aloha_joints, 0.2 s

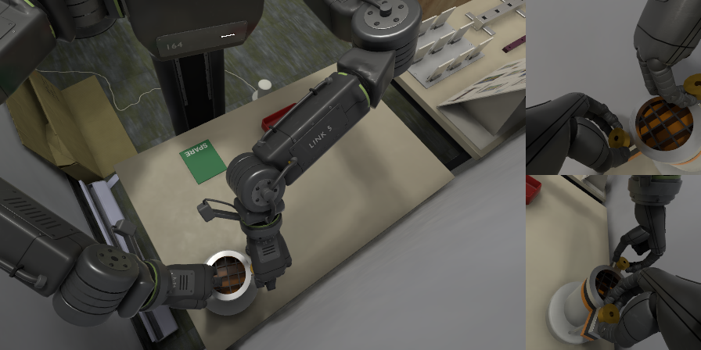R joints 96 45 -104 83 120 -52 -45, 575 -164 169, 0 -2 -100, 31 95 -2, 19, tips 12 23 104, 21 55 105, 5 56 105, -8 34 53, -17 33 48. L joints 102 6 -112 81 67 -62 83, 594 -54 169, 0 0 -100, -100 5 0, 20, tips 14 -23 104, 20 -56 105, 5 -55 104, -8 -34 52, -18 -33 47. Torso joints 717. Base. Camera 640 -125 722, -35 24 -90, 38 92 10
[1.783, 0.109, -1.960, 1.417, 1.170, -1.083, 1.451, 0.25, 0.014, -0.023, 0.104, 0.020, -0.056, 0.105, 0.005, -0.055, 0.104, -0.008, -0.034, 0.052, -0.018, -0.033, 0.047, 1.675, 0.779, -1.821, 1.444, 2.099, -0.915, -0.789, 0.24, 0.012, 0.023, 0.104, 0.021, 0.055, 0.105, 0.005, 0.056, 0.105, -0.008, 0.034, 0.053, -0.017, 0.033, 0.048, 0.717, 0.000, 0.000, 0.000]

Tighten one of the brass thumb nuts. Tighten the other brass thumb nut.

[1.731, 0.243, -1.898, 1.420, 1.340, -0.782, 0.749, 0.06, 0.014, -0.039, 0.099, 0.019, -0.048, 0.102, 0.005, -0.050, 0.102, -0.008, -0.034, 0.051, -0.018, -0.033, 0.046, 1.874, 0.814, -2.083, 1.700, 1.641, -0.629, 0.163, 0.05, 0.014, 0.039, 0.099, 0.019, 0.045, 0.102, 0.005, 0.046, 0.102, -0.008, 0.034, 0.051, -0.017, 0.033, 0.046, 0.716, 0.000, 0.000, 0.000]
